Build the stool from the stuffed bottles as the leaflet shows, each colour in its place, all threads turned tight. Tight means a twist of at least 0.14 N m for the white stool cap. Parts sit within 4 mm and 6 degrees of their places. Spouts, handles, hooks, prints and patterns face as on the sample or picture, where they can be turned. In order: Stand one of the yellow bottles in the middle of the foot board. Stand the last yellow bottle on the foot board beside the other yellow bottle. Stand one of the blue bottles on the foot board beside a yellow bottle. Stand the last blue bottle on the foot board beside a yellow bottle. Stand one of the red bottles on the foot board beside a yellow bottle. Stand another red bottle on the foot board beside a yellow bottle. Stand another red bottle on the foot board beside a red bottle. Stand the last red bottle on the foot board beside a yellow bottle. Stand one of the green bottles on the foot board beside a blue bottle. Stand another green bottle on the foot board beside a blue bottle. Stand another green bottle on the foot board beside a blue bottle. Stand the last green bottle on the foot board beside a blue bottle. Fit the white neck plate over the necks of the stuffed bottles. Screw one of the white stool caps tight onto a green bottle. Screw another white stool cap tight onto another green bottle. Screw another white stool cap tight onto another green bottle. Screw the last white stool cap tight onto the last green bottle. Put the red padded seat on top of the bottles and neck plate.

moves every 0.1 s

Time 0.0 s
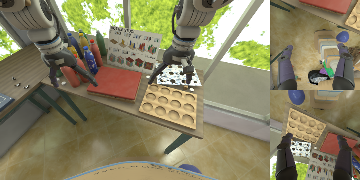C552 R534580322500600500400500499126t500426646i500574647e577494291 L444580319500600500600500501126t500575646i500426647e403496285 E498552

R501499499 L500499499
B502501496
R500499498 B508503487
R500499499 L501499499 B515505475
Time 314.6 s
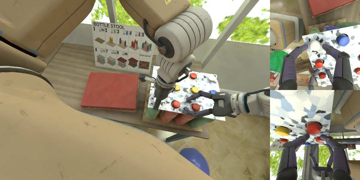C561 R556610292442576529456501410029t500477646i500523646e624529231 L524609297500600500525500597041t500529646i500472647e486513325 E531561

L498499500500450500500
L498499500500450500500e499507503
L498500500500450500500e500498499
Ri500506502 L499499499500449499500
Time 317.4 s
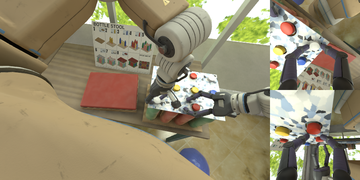C561 R556610292441576529456500410030t500477646i500523647e624529231 L523609297500600500410500457030t500523646i500477647e485516326 E531561

Lt500496500i500499500
Lt500496501i500499500
Lt500497499i500508498
Lt500486494i500526490
L499500500500503499500t500476488i500539480
L499500499500521500500t500473486i500542476
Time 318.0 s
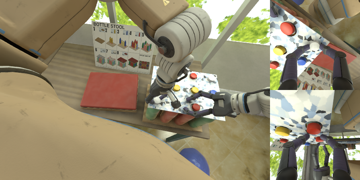C561 R556610292441576529456500410030t500477646i500523647e624529231 L523609297500600500409500458023t500520645i500479646e485516326 E531561

L499500499500541500500t500472486e501493497
L499500499500550500500
Rt500496502 L498500499500550500500t500473487
Ri500509503 L498500500500550500500
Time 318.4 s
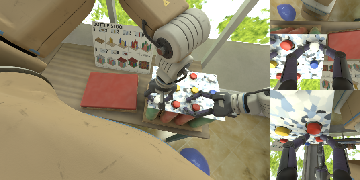C561 R556610292441576529456500410030t500477646i500523647e624529231 L523609297500600501403500524023t500519645i500480646e485513325 E531561

L498500500500551501500e501492496
Ri500508502 L498500499500552501500
L498499499500551500500
Rt500495501 L497500500500551500500e501491495
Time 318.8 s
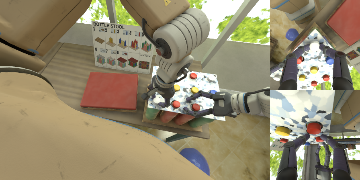C561 R556609292441576529456501410030t500477646i500523647e624529231 L523609297500600500448500585023t500519645i500480646e485510323 E531561

L498500500500551500500
R499508497 L498499500501551501500
L497500500501552501500
L497500500500550500500e502491493
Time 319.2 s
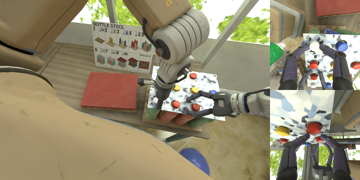C561 R556610292441576529456501410030t500477646i500523647e624529231 L524609297500600500522500598023t500519645i500480646e486506321 E531561

L497500501500551500500
L497500501501551500500
Rt500495501 L497500501501551500500
L497500501501550500500
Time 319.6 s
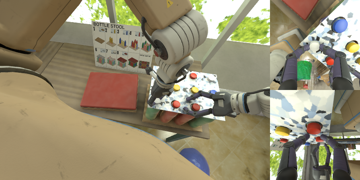C561 R556610292442576530456501410030t500477646i500523646e624529231 L524610297500600500584500554023t500519645i500480646e487503318 E531561

L498500501500550500500e503492492
L498500501500551500500e501498497
L498500501501550500500
L498500501501551500500e501500499
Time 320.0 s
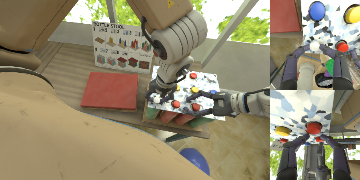C561 R556609292442576530455501410030t500476646i500523646e624529231 L524609297500600500598500480022t500519645i500480646e488501316 E531561

L498500501501550500500e500503502
Rt500496501 L498500501500551500500
L499500501500550500500e500500501
L499500501500551500500
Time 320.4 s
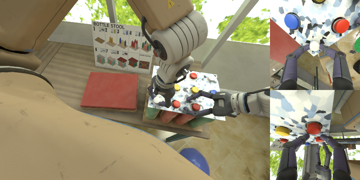C561 R556610292442576529455501410030t500476646i500523646e624529231 L523610297500600500557500418022t500519645i500480646e488501316 E531561

L499500501500551500500e500501501
L499500501500551499500e498504504
Rt500497501 L499500501500547499500
L499500500500530500500
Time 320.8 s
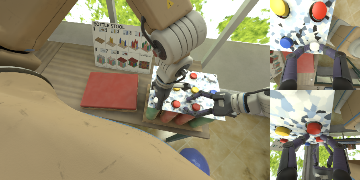C561 R556610292442576529455500410030t500476646i500523646e625529231 L523610297500600500486500401022t500519645i500480646e488500316 E531561

hold
hold
hold
L499500500500514500500
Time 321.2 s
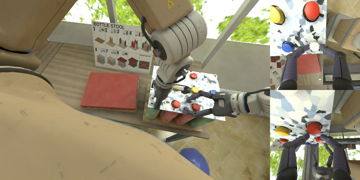C561 R556610292442576529455500410030t500476646i500523646e624529231 L523610297500600500476500403022t500519645i500480646e488500315 E531561

R499508497i500509503 L499501500500526500500
L500501499500519499500
Rt500498501
L499501500500502500500
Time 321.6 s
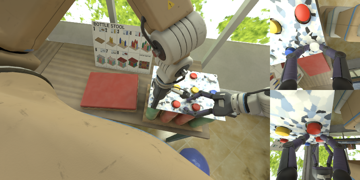C561 R556610292442576529455500410030t500476646i500523646e625529231 L523610297500600501454501411022t500519645i500480646e488499314 E531561

hold
hold
R499503497 L499500499500499500500t500480491i500532485
R499497499 L499500499500498500500t500493498i500512497
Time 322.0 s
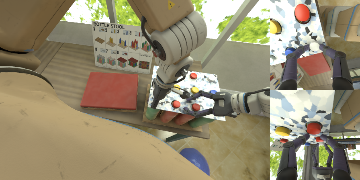C561 R556609292442576529455500411031t500476646i500523647e624529231 L523610297500600501454500411023t500519645i500480646e488499314 E531561

R500489507 L499499500t500501500i500499500
R501482517t500501500 L499498499500498499500
R503486531i500495498 L498496499500491499500t500502500i500497500
R505495543i500493498 L498492499500482500500t500504500i500496500
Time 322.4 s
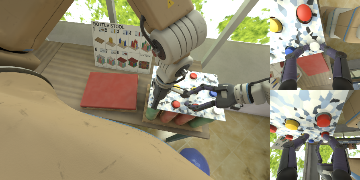C561 R557605299442577529456500410038t500475647i500530649e622526234 L523609297500600501459501409028t500522645i500477646e487499314 E531561

R507499550i500493498 L498487500500468500500t500510500i500492500
R507499549t500501499 L498484501500457500500t500508500
R506498543 L493486504500459500500
R505498536 L486491510500467500500
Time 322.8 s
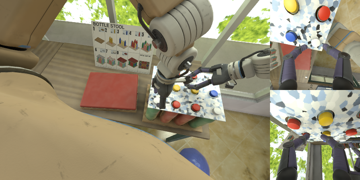C562 R561604320442577528456499410031t500477646i500524647e612528247 L522603297500600500514500401044t500531645i500470646e484497316 E531561

R503499526 L476498519500473499500
R501499517 L467505527500476500500
R500499507 L462511532500476500500
R500499501 L460515534500475500500e465510525
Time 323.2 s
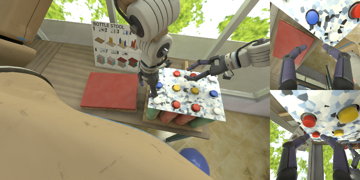C562 R563605329442577528456500410030t500477646i500524647e606529253 L509605309500600500551500414045t500531645i500469646e471499327 E531561

L460517533500475500500e462517525
L460518534500475500500e455528528
L460518534500475500500e449538527
L460518534501475501500e450536520
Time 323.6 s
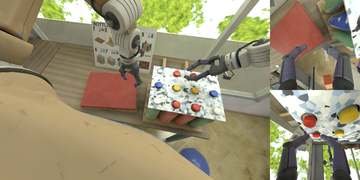C562 R563605329442577529455500410030t500477646i500524647e606529253 L493613324501600499580499440045t500531645i500469646e451510339 E531561

L459517535501475501500e452531511
L461514533501475500500e452529505
L462513533501475500500e457525500
L462513533501475501500
